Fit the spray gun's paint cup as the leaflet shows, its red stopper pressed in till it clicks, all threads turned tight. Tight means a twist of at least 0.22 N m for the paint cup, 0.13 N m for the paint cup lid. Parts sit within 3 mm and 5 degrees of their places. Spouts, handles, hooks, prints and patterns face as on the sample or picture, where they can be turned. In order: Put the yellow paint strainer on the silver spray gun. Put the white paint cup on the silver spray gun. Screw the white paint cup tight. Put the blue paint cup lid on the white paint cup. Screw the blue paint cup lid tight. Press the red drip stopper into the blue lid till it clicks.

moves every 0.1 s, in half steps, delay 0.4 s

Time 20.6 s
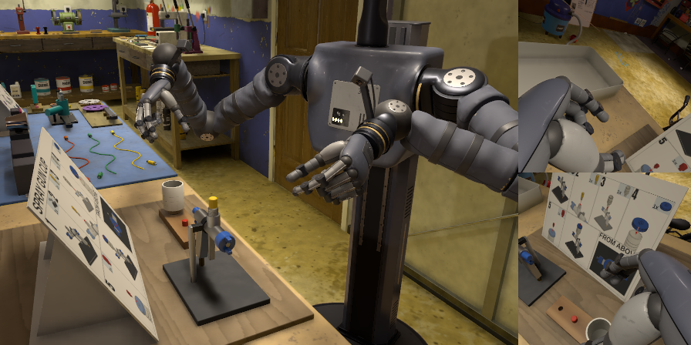C521 R449573518543583464434501425081t515499625i524595626m506595625r490540566l479539559e462592606 L517565420410542491490500599023t516480625i515426626m506457574r490460566l478461559e628572423

R508548488517468536500
R506544492514472530500
R504538496512476525500
R503528497509482519500
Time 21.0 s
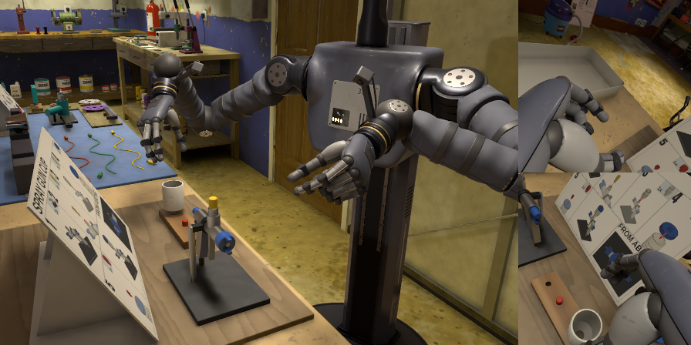C521 R449585515525596485456497410081t515499625i524595626m506595625r490540566l479539559e460588607 L517565420410543491490500599023t516480625i515426626m506457574r490460566l478461559e628572424

R503520497506488516500
R501510499502494509500
hold
hold
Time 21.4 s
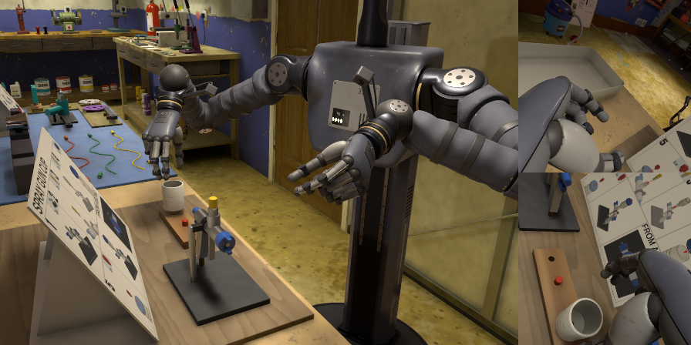C521 R450594514505600498476499403081t515499625i524595626m506595625r490540566l479539559e459586608 L517565420410543491490500599023t516480625i515426626m506457574r490460566l478461559e628572424

R500518500t500504500i500496500m501495500
R499538501
R499542501t500504500i500496500m500495500
R500536500t500503500i500496500m500495500
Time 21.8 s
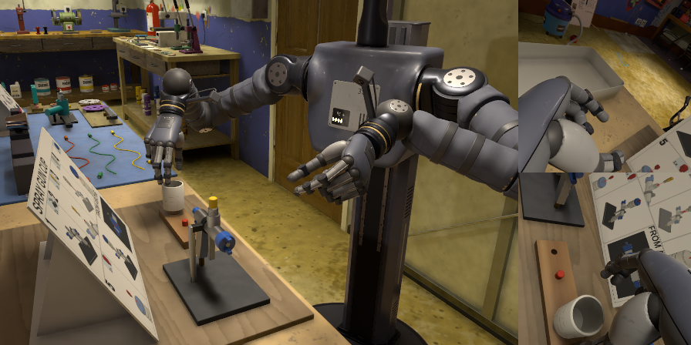C521 R450596514500600500480500402081t515499625i524595626m506595625r490540566l479539559e458585608 L517565420410543491490500599023t516480625i515426626m506457574r490460566l478461559e628572424

R500528500t500504500i500496500m500495500
R501520501i500496500m500495500
R500510500t500503500i500496500m500495500
Rt500503500i500496500m500495500
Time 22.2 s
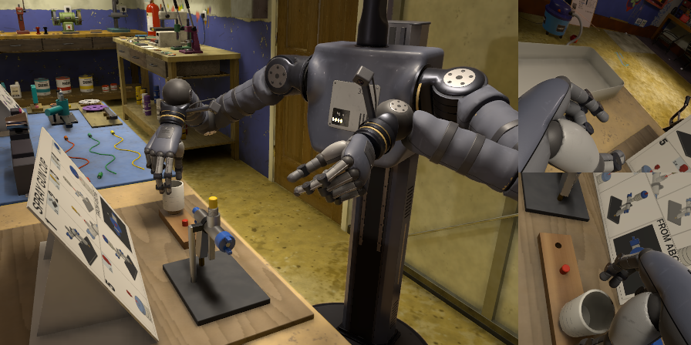C521 R449603514500600500480500402071t515503625i524590626m506589625r490540566l479539559e461588610 L517565420410543491490500599023t516480625i515426626m506457574r490460566l478461559e628572424

R500500500t500503500i500495500m500495500
Rt500504500i500495500m500495500
Rt500504500i500495500m500495500
Rt500504500i500495500m500495500
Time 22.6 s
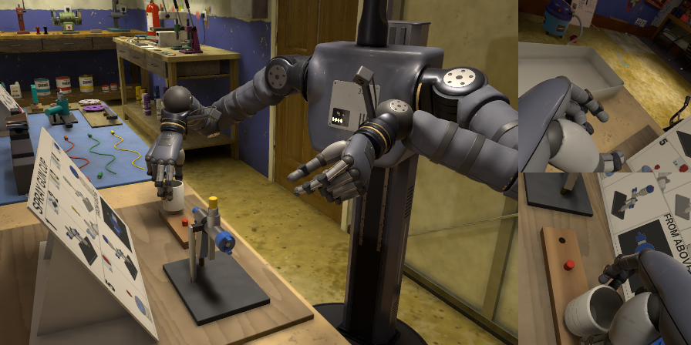C521 R449607514500600500479500402062t515507625i524585626m506583625r490540566l479539559e463590611 L517565420410543491490500599023t516480625i515426626m506457574r490460566l478461559e628572424

Rt500504500i500495500m500495500
Rt500499500i500495500m500499500
Ri500494500
Ri500494500
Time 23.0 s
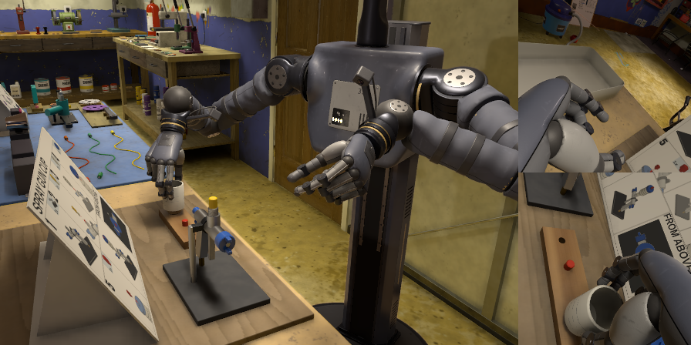C521 R449607514500600500479500402051t515512625i524579626m506576625r490540566l479539559e463590611 L517565420410543491490500599023t516480625i515426626m506457574r490460566l478461559e628572424

Rt500509499i500498499m500496499r500500499
Rt501518498i499496499m500492498r500500497l500500498
Rt502524496i499492498m500490497l501500497
Rt501521497i499490498r500500497
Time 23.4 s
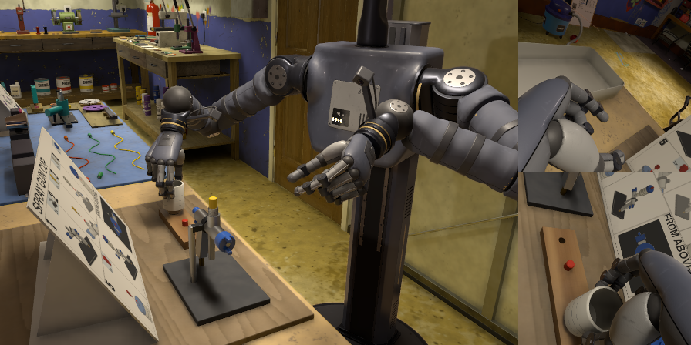C521 R449607514500600500479500402049t515510625i524573626m506575626r490540566l479539559e463590611 L517565420410543491490500599023t516480625i515426626m506457574r490460566l478461559e628572424

Rt501522497i499488498m499488497r500500497l501501497
Rr500500497
R500498500r500500497l500500498
R500492500t502522496m500489497r500500497l500500498e499504493
R500484500
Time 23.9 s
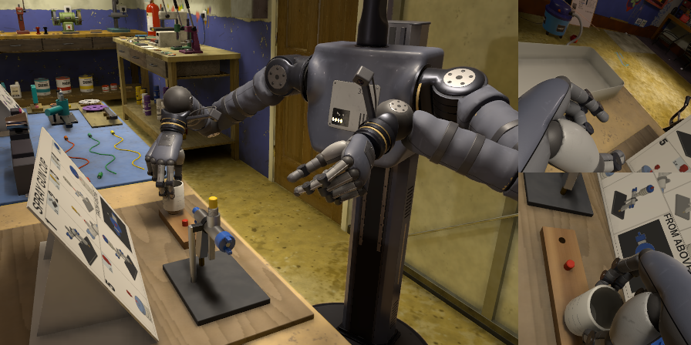C521 R449607514500600500479500402045t515514624i524574625m507574625r490540563l479539557e463590611 L517565420410543491490500599023t516480625i515426626m506457574r490460566l478461559e628572424

R500474500r500501498l500501498
R500464500500498500500
R503456494500490500500
R506450486500480500500t501522496r499501499l500501499
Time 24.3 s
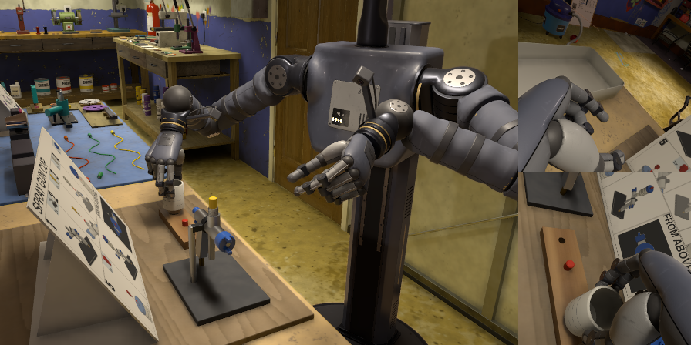C521 R449606514500600500479500402044t515513625i524573626m506573625r491540559l479540554e463590610 L517565420410543491490500599023t516480625i515426626m506457574r490460566l478461559e628572424

R516444464501466499500
R527436440501456499500
R535434425499454499500r500501499e456494383
R538434420497452500500e465498369
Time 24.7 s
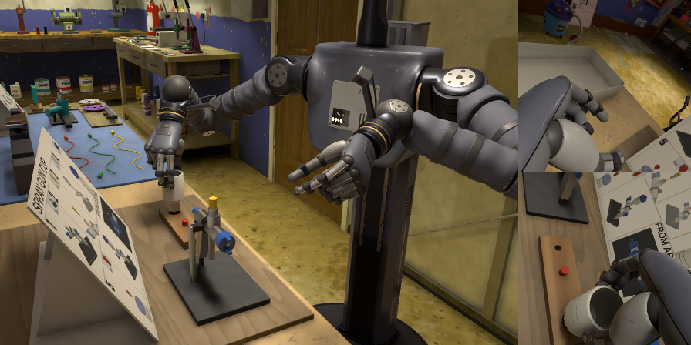C521 R450599514500600500483500402044t516513625i524573626m506573625r491541558l479541552e460587608 L517565420410543491490500599023t516480625i515426626m506457574r490460566l478461559e628572424

R538436420499450501500e472488366
R538438420500452500500
R539440416499452499500e489460378
R541444414497452500500e494446389
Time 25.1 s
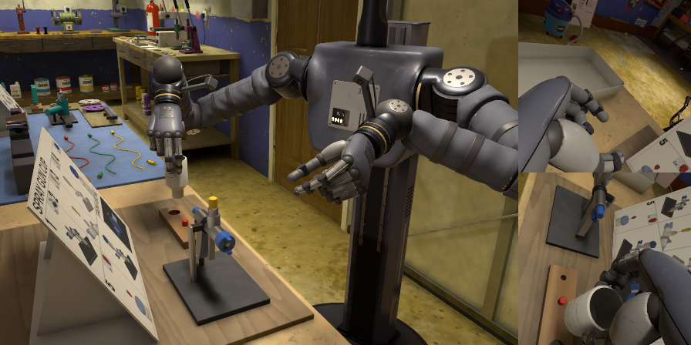C521 R455586502501600501512500401044t515513625i524573626m506573625r490541557l478542551e450583590 L517565420410543491490500599023t516480625i515426626m506457574r490460566l478461559e628571424

R541450414497452500500e499440401
R541454414497452500500e508436401
R541458411499452501500e519434399
R544462409500452500500e530432400
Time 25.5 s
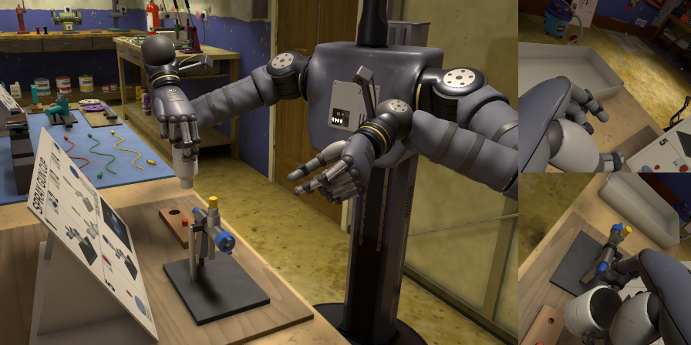C521 R464573484501600501548500412044t515513625i524573626m506573625r490542556l478542551e446578561 L517565420410543491490500599023t516480625i515426626m506457574r490460566l478461559e628572423

R544466406499452499500e545434397
R543470407497452500500e553424403
R538476417499458501500e556416419 Le499500501
R532484431499466501500e557424432
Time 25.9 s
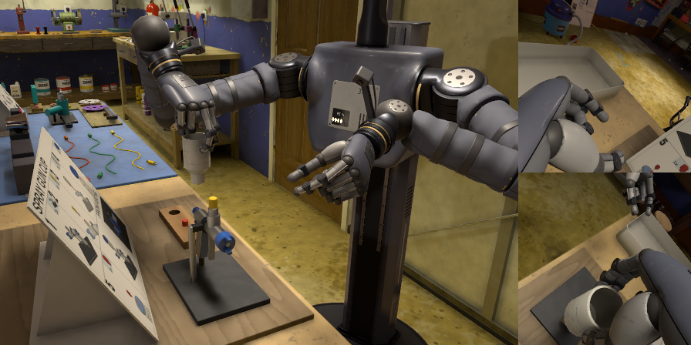C521 R473562465500600500577500436044t515513625i524573626m506573625r490542556l478542551e448564538 L517565420410543491490500599023t516480625i515426626m506457574r490460566l478461559e628572423

R522498453497474500500e545448451
R511510474499480499500e531474472
R502510490
R500504497499498501500
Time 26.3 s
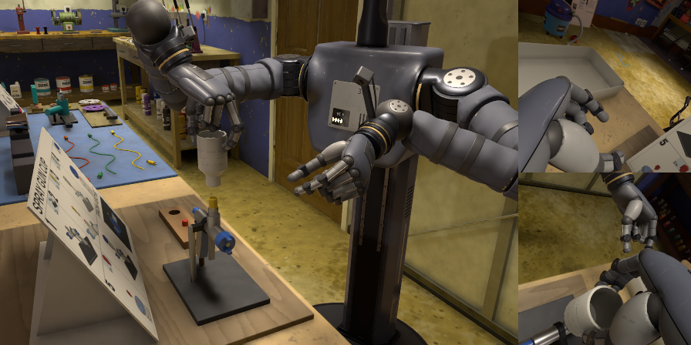C521 R482556445500600500594500467044t515513625i524573626m506573625r490542556l478542551e459546517 L517565420410543491490500599023t516480625i515426626m506457574r490460566l478461559e628572424

R499500501499500501500
hold
R500500500
hold
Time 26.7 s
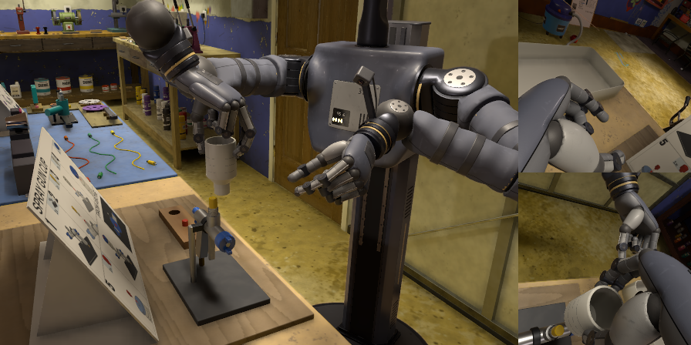C521 R486557438501600500598499482044t515513625i524573626m506573625r490542556l478542551e467539510 L517565420410543491490500599023t516480625i515426626m506457574r490460566l478461559e628572424

R494502503
R484506512e485498511
R478510515e481496517
R483510510e487500512
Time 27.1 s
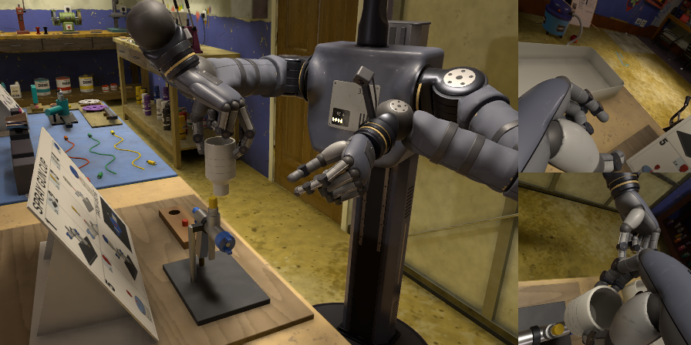C521 R486557438500600500598500482044t515513625i524573626m506573625r490542556l478542551e467539510 L517565420410543491490500599023t516480625i515426626m506457574r490460566l478461559e628572424

R491508505e494506505
R499504501e497502503
R501502501
hold
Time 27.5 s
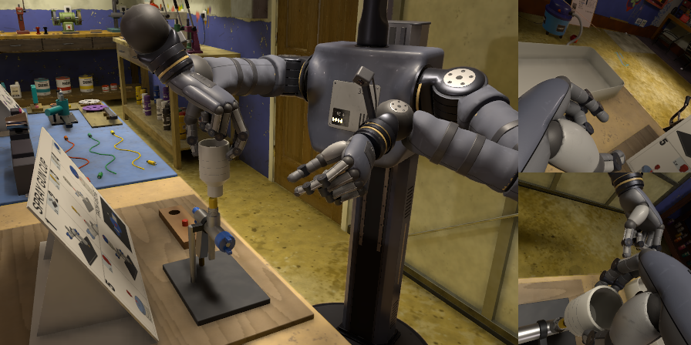C521 R482558440500600500598500482044t515513625i524573626m506573625r490542556l478542551e464539512 L517565420410543491490500599023t516480625i515426626m506457574r490460566l478461559e628572424

hold
hold
R500500500
R499504501
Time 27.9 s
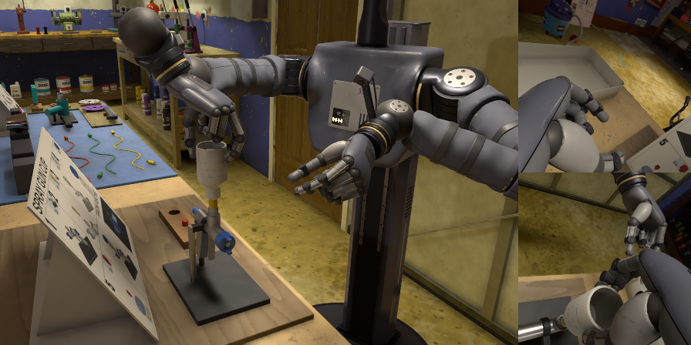C521 R482559441500600500598500482044t515513625i524573626m506573625r490542556l478542551e463540513 L517565420410543491490500599023t516480625i515426626m506457574r490460566l478461559e628572424

R500508503
R501508501
R500508500
R500510500
R500510500
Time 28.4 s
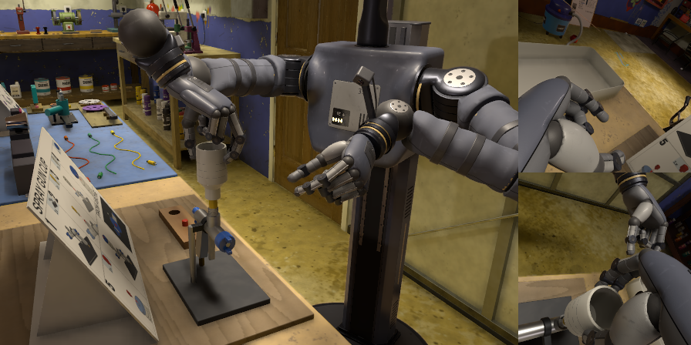C521 R482560441500600500598500482044t515513625i524573626m506573625r490542556l478542551e463540514 L517565420410543491490500599023t516480625i515426626m506457574r490460566l478461559e628572424

R500510500
R500510500
R500510500
R500508500500498500500i498489497r500501499
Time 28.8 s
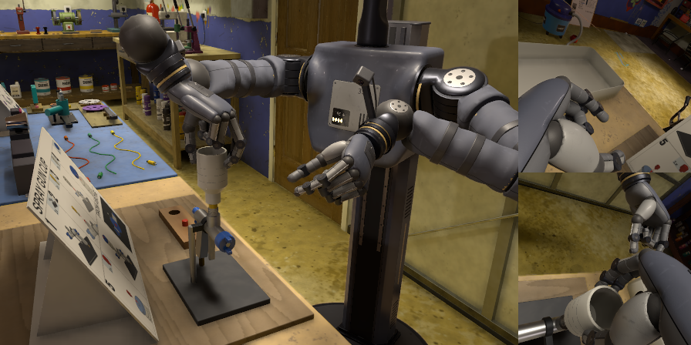C521 R482562441500600500598500482044t515513625i524573626m506573625r490542556l478542551e462542514 L517565420410543491490500599023t516480625i515426626m506457574r490460566l478461559e628572424

R499508501
R501510501
R501510501
R500510500
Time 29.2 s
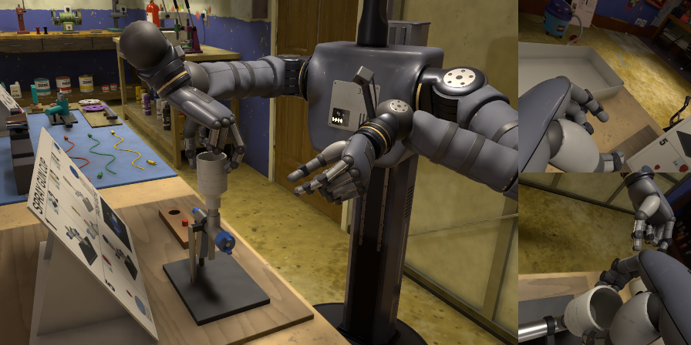C521 R482564441500600500598500482044t515513625i524573626m506573625r490542556l478542551e462543514 L517565420410543491490500599023t516480625i515426626m506457574r490460566l478461559e628572424

R500508500
hold
hold
R499506499501528499500
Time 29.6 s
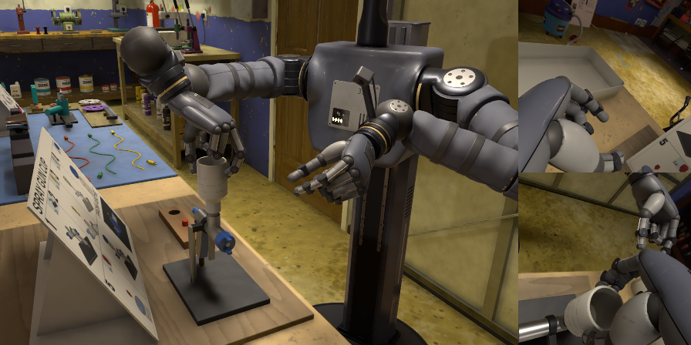C521 R482567441500600500598500483044t515513624i524573625m506573625r490543556l478542551e462544515 L517565420410543491490500599023t516480625i515426626m506457574r490460566l478461559e628572424

R499506499500560500500
R497504497500584500500e450518567
R497506497500600500500
R497506497500606500500
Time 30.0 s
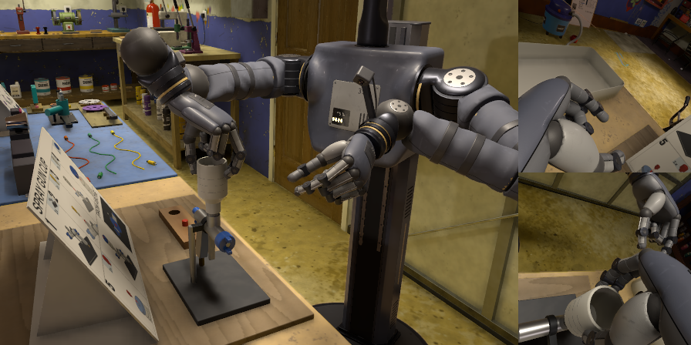C521 R482567441500600500598500480044t515513624i524572625m506572625r490543556l478542551e462545515 L517565420410542491490500599023t516480625i515426626m506457574r490460566l478461559e628572424

R499506499500604500500e471482551
R499506499500602500500
R499506499500600500500e497478508
R497506500500602500500 Le497498497
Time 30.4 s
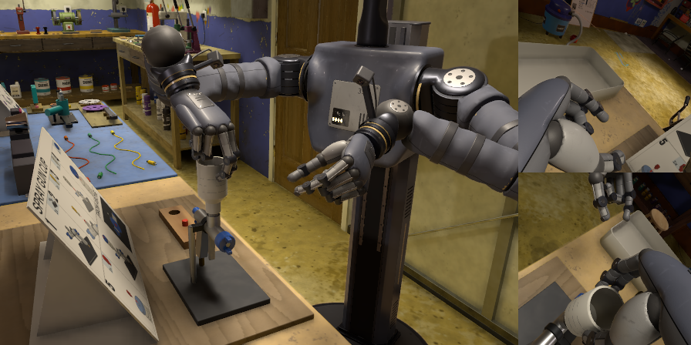C521 R482567440499600500566501425044t515513624i524572625m506572625r490543556l478542551e452548527 L517565420410542491490500599023t516480625i515426626m506457574r490460566l478461559e628572424

R497506500500608500500
R497506500500612500500
R497504500500612500500
R500506500501610501500e553466433
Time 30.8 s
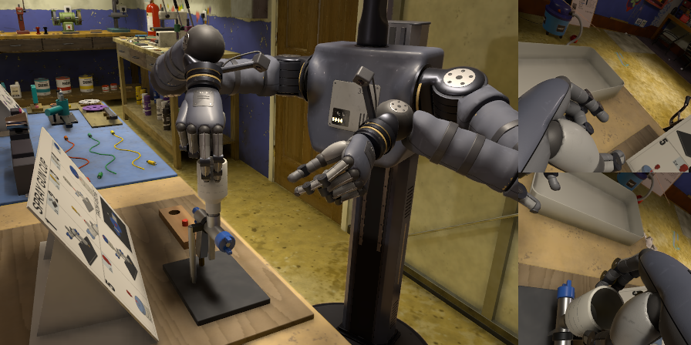C521 R481567440499600501496501400044t514513624i524572625m506573625r490543556l478542551e448543534 L517565420410543491490500599023t516480625i515426626m506457574r490460566l478461559e628572424

R500506500501610501500e564436437
R501506501501612501500e576418441
R501506501501612501500t504523497i498490498m501489497e588422442
R501504501501600501500e586442449
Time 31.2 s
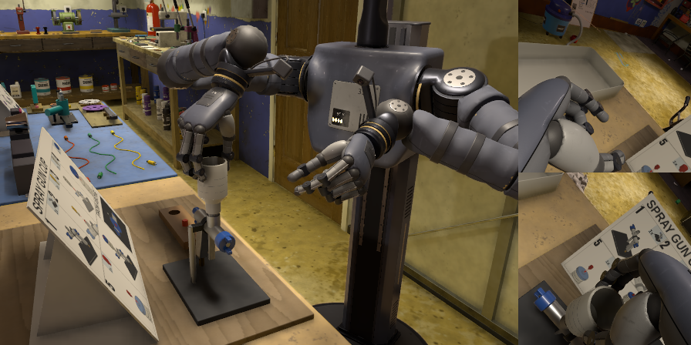C521 R480567440501600500424501435044t514513624i524572625m506573625r490543556l478542551e454537524 L517565420410543491490500599023t516480625i515426626m506457574r490460566l478461559e628571423

R500504500501582501500e570472458
R500504500501554501500
hold
R501504499500506500500
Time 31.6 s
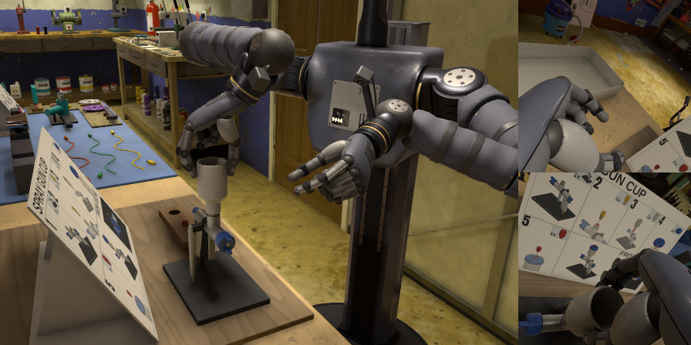C521 R480567441500600501401500512044t514513624i523573625m506573625r490543556l478542551e470521512 L517565420410542491490500599023t516480625i515426626m506457574r490460566l478461559e628571423

hold
R500504497t504521497m500489497
R503504497t502510499i499495499m500495498
R506504497500498500500t499500500i500501500m500500501
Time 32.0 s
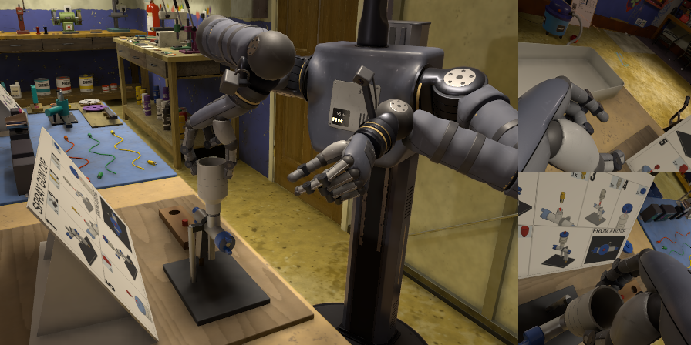C521 R480567441500600501409500542044t514514624i523573625m507573625r490543556l478542551e480518506 L517565420410542491490500599023t516480625i515426626m506457574r490460566l478461559e628571423

R506504497500496500500t500498500i500501500m500501500
R503504497499492499500t499497500i500502500m500502500
R503504497499476499500t500496500i500503500m500503500e491480517
R503502497500452500500t500496500i500507500m500508500r500499502l500499501e482466530
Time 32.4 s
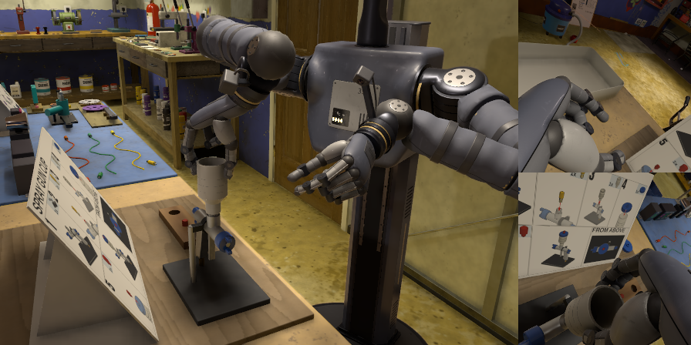C521 R480567441500600501410500543045t515514624i523574625m507574625r490543556l478542551e480518506 L517565420410543491490500599023t516480625i515426626m506457574r490460566l478461559e629571423

R501500499500428500500t500499500i500507500m500507500r500499503l501497503
R499500501499408499500t500501500i500504500r500498507l500498505e442480561
R499500501499396499500m500500499
R500500503499392499500m500499500r500499503l500500502
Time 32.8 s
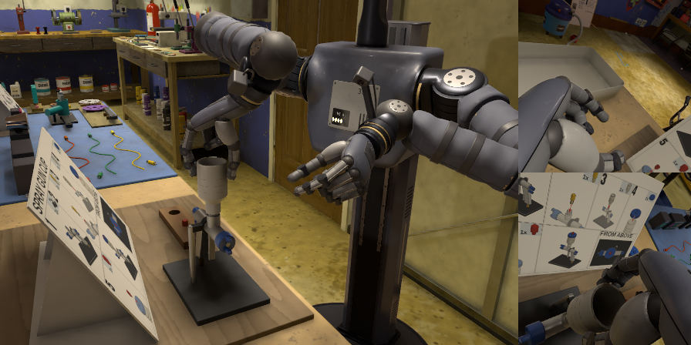C521 R481568441500600501405500530053t515510625i524578625m506579626r490543556l478542551e479517508 L517565420410543491490500599023t516480625i515426626m506457574r490460566l478461559e629571423

R499498501499392499500m500499500r500500502l501500502
R500500500499392499500r500500502
R500500500499394499500l500500502
R499500501499398499500r500500502l500500502
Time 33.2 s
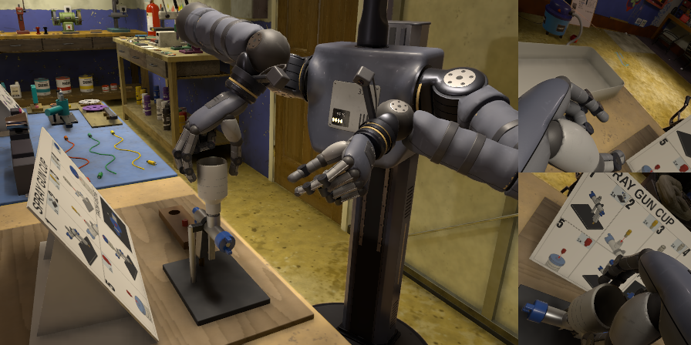C521 R481568441500600501408501460058t515510624i524583625m506584625r490540562l478539556e468512520 L517565420410543491490500599023t516480625i515426626m506457574r490460566l478461559e629571423

R497500500499404499500e467544535
R499500499499408499500
R499500499500410500500
R497502500501412499500e498542483
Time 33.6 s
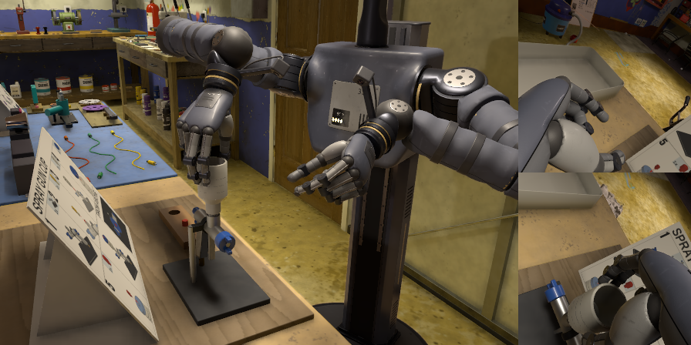C521 R481568441500600501466501406058t515510624i524583625m506583625r490540565l479539558e453520534 L517565420410543491490500599023t516480625i515426626m506457574r490460566l478461559e629571423

R499500499500412497500
R500500500499408499500
R500502500499400501500e534526431
R500500500499402501500
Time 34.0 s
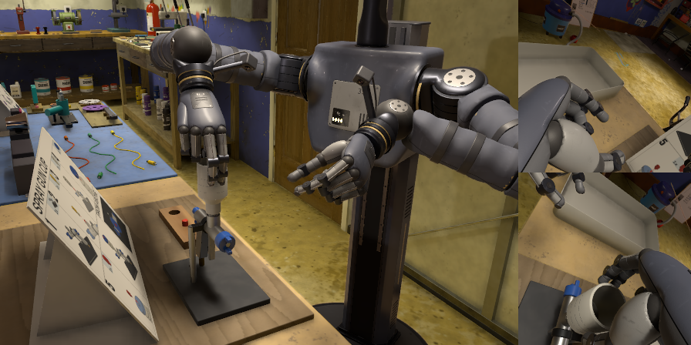C521 R481568441500600501534501406058t515510624i524583625m506583625r490540566l479539559e448530538 L517565420410543491490500599023t516480625i515426626m506457574r490460566l478461559e629571423

R501498499500418500500
R503500500500446500500
R501500501500476500500
hold
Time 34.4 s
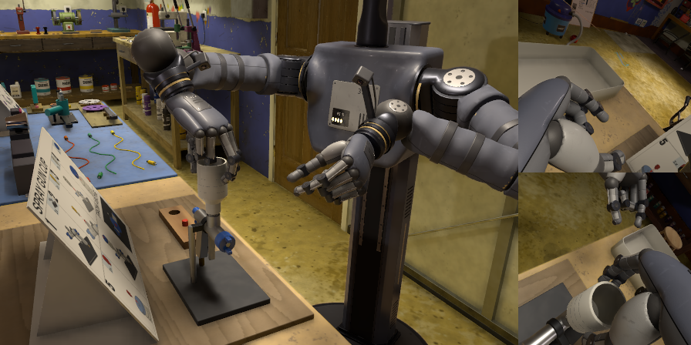C521 R481568441500600500587500451058t515510624i524583625m506583625r490540566l479539559e452537528 L517565420410543491490500599023t516480625i515426626m506457574r490460566l478461559e628571423

hold
hold
Rt500505500i500495500m500495500
R500500500500502500500
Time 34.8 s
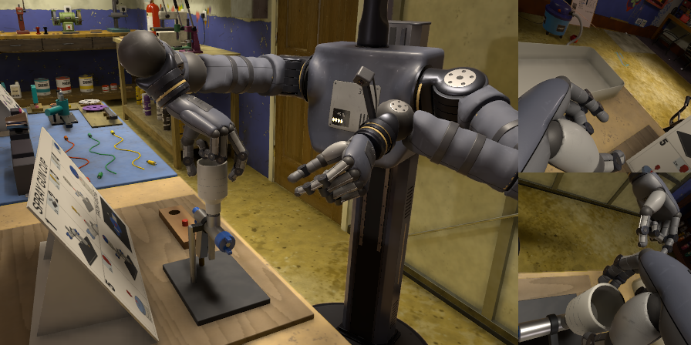C521 R481568441501600501598499482058t515510624i524583625m506583625r490540566l479539559e460538517 L517565420410543491490500599023t516480625i515426626m506457574r490460566l478461559e628571423

R500500500500508500500i500495500m500495500
R500500500500516500500t500499500i500495500m500495500
R499500501500534500500i500495500m500495500e473496536
R499500501501556501500t501500500i501500500m500499500
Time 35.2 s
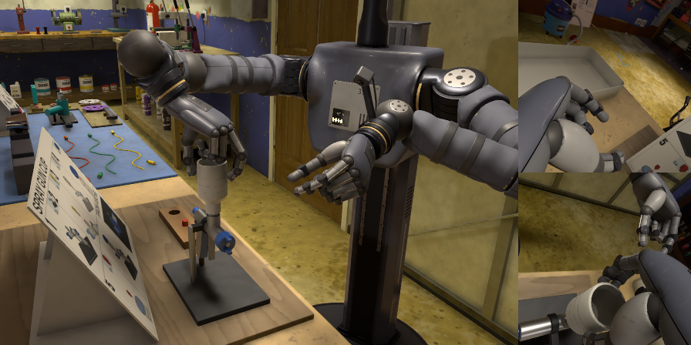C521 R481568441501600501598500482053t515513625i524581625m506580625r490540566l479539559e460538517 L517565420410543491490500599023t516480625i515426626m506457574r490460566l478461559e628571423

R499500501500582503500t501509500i500497500m500497499r500500499
R496500501499600501500t502517498i499494499m500493498r500500497l501500498e457476574
R499500501499600499500t502521496i499490498m499490497e471450569
R501500501499594499500r500500497l501500497
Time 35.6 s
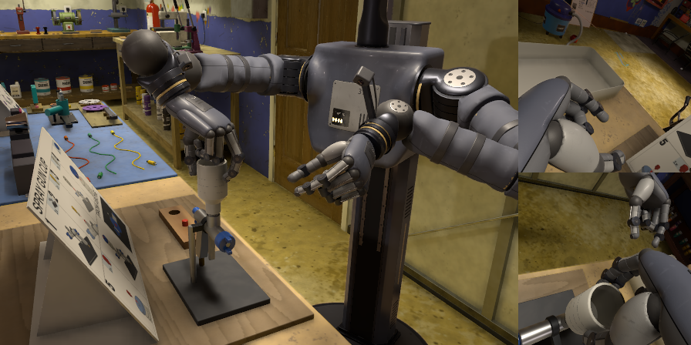C521 R481568441500600501593500463049t514512625i524576625m506576626r490540566l479539559e457538520 L517565420410542491490500599023t516480625i515426626m506457574r490460566l478461559e628571423

R501498501499590501500t501520496i499488498m500488497r500500497
R500498500499586501500l500500497
R500498500500586500500i498488498r500500497e523438498
R501498501500592500500i498489498l500501498
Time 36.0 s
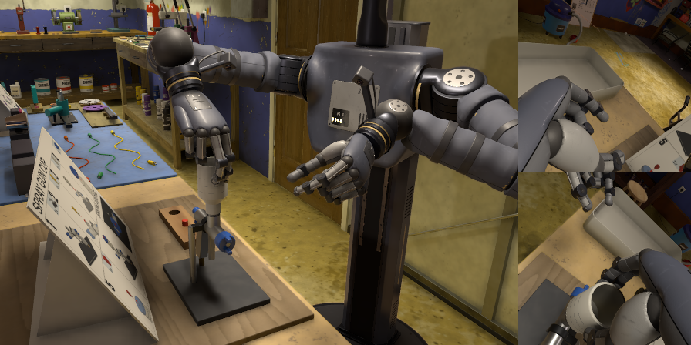C521 R481568441500600501547501412045t515516624i524576625m506576625r490540563l479539557e449532535 L517565420410543491490500599023t516480625i515426626m506457574r490460566l478461559e629571423

R503500500501598501500r500501497l500501498
R501498499501602501500
R501498499501606501500e564458434
R501498499501608501500t504521496r499501499l500501499
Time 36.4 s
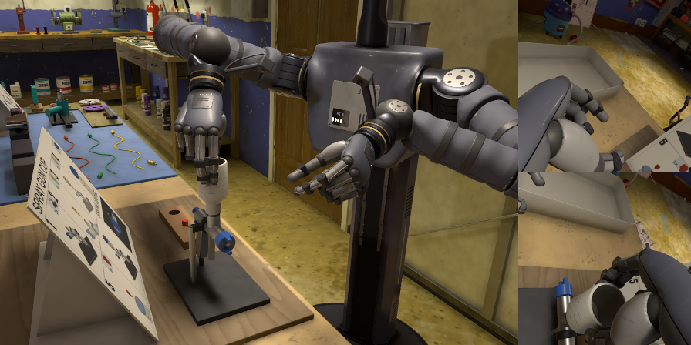C521 R481568441501600501483501401045t514516624i524575625m506575625r491540560l479539554e451519539 L517565420410543491490500599023t516480625i515426626m506457574r490460566l478461559e628571423

R501498499501610501500e576484423
R501498499501610501500
R501498499501606501500r500501499l500501499
R503498497501592501500
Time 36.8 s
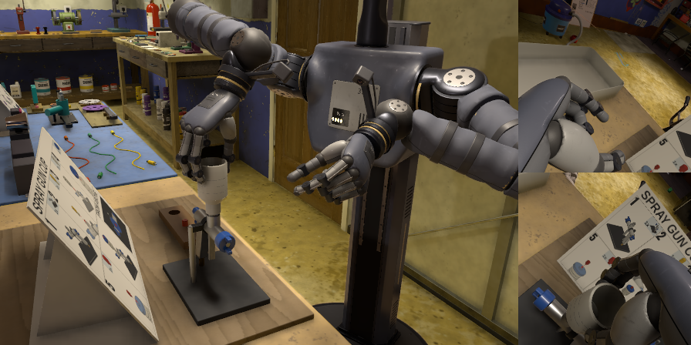C521 R481568441501600500419501442045t513515624i524575625m506575625r491541557l479540552e462509529 L517565420410543491490500599023t516480625i515426626m506457574r490460566l478461559e628571423

R503498497500572500500e535544449
R501498499500542500500
R501498499501516499500
hold
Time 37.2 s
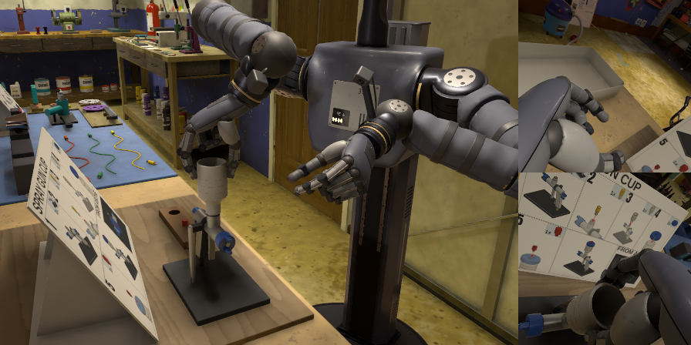C521 R481568441500600500401500517045t513515624i524575625m506575625r490542556l478542551e477509513 L517565420410543491490500599023t516480625i515426626m506457574r490460566l478461559e628571423

hold
Rt504517498i499491499m500490498e496508498
R501498499500498500500t502506499i500497499m500496499
R501498499500494500500t500499500i500501500m500501500
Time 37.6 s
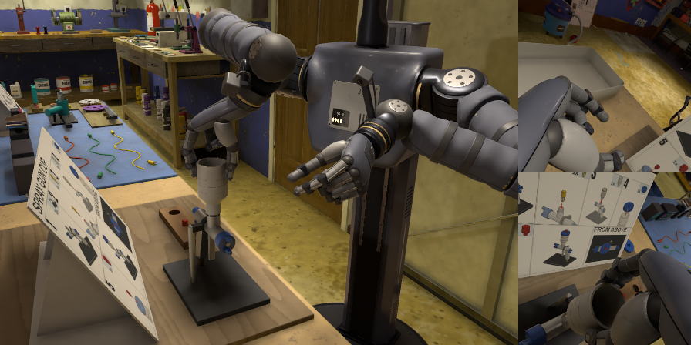C521 R481568441500600500409500542045t513516624i524575625m506575626r490542556l478542551e481515507 L517565420410543491490500599023t516480625i515426626m506457574r490460566l478461559e628571423

R501498499500488497500t500498500i500502500m500502500
R501498499500468497500t500497500i500503500m500503500
R501500499501442499500t500496500i500504500m500503500e470478533
R500500500501418499500t501497500i500505500m500505499r500498503l500500502
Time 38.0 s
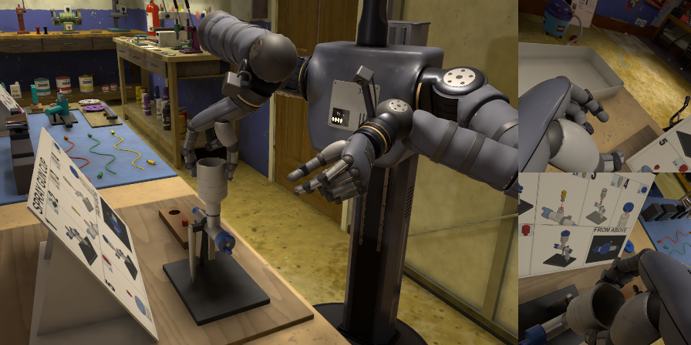C521 R481568441499600500409499541046t513515624i524576625m506576626r490542556l478542551e481516506 L517565420410543491490500599023t516480625i515426626m506457574r490460566l478461559e629571423

R500500503499402499500r500498506l501498505
R500500503499394499500t502500500m500502500r500500505l500499503e430494575
R500500500499392499500r500500503l501498505
R500500500500392500500r500500502
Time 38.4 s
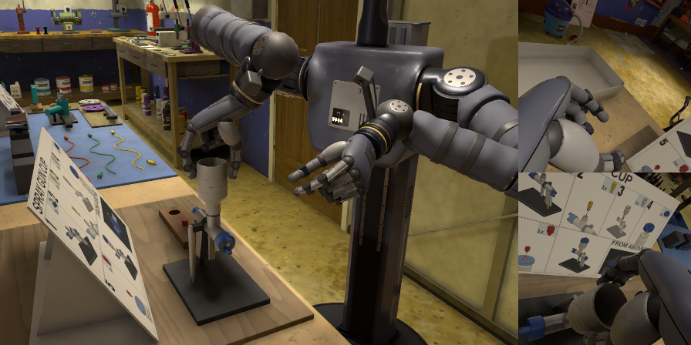C521 R481568440500600501401500510054t513511624i524580625m506580626r490542556l478542551e477513510 L517565420410543491490500599023t516480625i515426626m506457574r490460566l478461559e629571423

R500500500500394500500r500500502e439534569
R500500500500398497500r500500502l500500502
R500500500500404497500r500500502
R497500500500408497500r500500502e469550528
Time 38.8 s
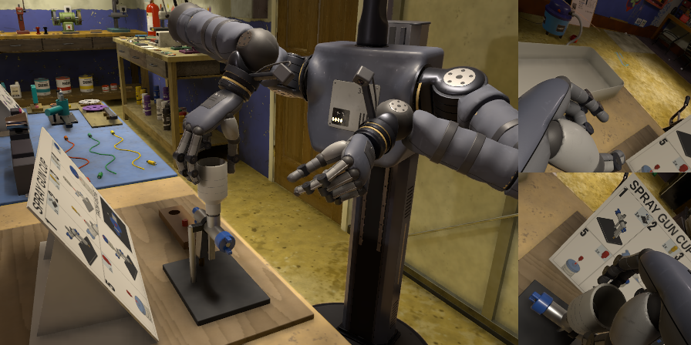C521 R481568441500600501424500436057t515510624i524582625m506583626r490541562l479540557e462512525 L517565420410543491490500599023t516480625i515426626m506457574r490460566l478461559e629571423

R497500500499410499500
R499500499499410499500
R500502500499408499500
R500502500500404500500
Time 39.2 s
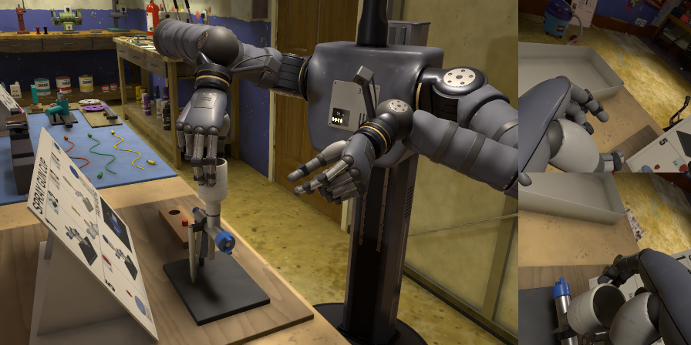C521 R481568441500600501489501401057t515510624i524583625m506583626r490541565l479539559e451521537 L517565420410543491490500599023t516480625i515426626m506457574r490460566l478461559e629571423

R499500499500398500500
R500500500500396500500
R503502500500410500500
R503500500500430500500
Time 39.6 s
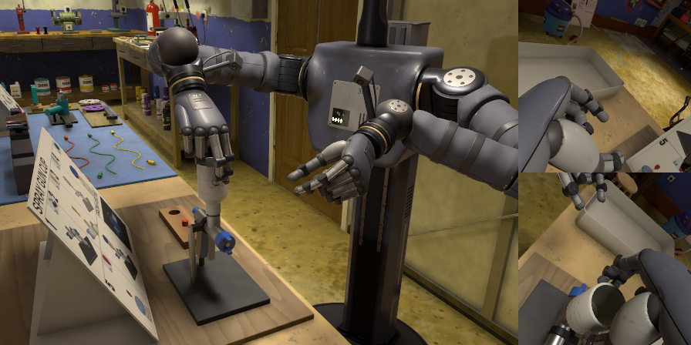C521 R481568441500600500555500416057t515510624i524583625m506583626r490541566l479539559e448533536 L517565420410543491490500599023t516480625i515426626m506457574r490460566l478461559e629571423

R500498500500460500500
hold
R499500501
hold
